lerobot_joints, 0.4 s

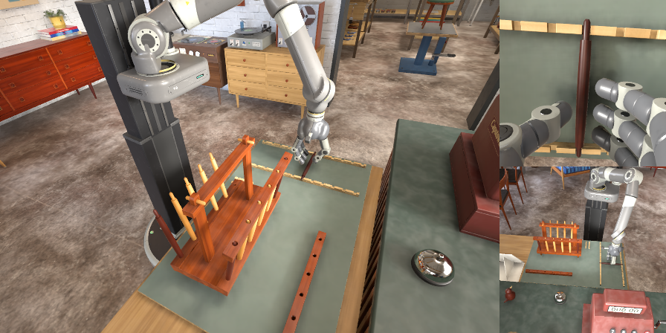R joints -46 64 -32 95 41 43 147, 579 211 867, 0 0 -100, -99 -13 0, 22, tips 0 -24 176, 30 22 178, 0 22 178, -30 22 178. Torso joints 921. Base. Camera 856 -586 1500, -45 63 -64, 83 55 -5
{"j1.pos": -46.1, "j2.pos": 64.2, "j3.pos": -31.6, "j4.pos": 95.2, "j5.pos": 41.0, "j6.pos": 42.7, "j7.pos": 146.9, "grip.pos": 15, "thumb_x.pos": 0.0, "thumb_y.pos": -23.6, "thumb_z.pos": 175.9, "index_x.pos": 30.3, "index_y.pos": 21.9, "index_z.pos": 178.1, "middle_x.pos": 0.0, "middle_y.pos": 21.9, "middle_z.pos": 178.1, "ring_x.pos": -30.3, "ring_y.pos": 22.1, "ring_z.pos": 178.4, "t1.pos": 920.8, "forward.pos": 0.0, "left.pos": 0.0, "turn_left.pos": 0.0}

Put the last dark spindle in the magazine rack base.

{"j1.pos": -45.0, "j2.pos": 67.3, "j3.pos": -29.9, "j4.pos": 93.7, "j5.pos": 44.0, "j6.pos": 39.8, "j7.pos": 146.7, "grip.pos": 11, "thumb_x.pos": 0.0, "thumb_y.pos": -19.6, "thumb_z.pos": 175.9, "index_x.pos": 30.3, "index_y.pos": 17.9, "index_z.pos": 178.1, "middle_x.pos": 0.0, "middle_y.pos": 17.9, "middle_z.pos": 178.1, "ring_x.pos": -30.3, "ring_y.pos": 17.1, "ring_z.pos": 178.4, "t1.pos": 920.9, "forward.pos": 0.0, "left.pos": 0.0, "turn_left.pos": 0.0}
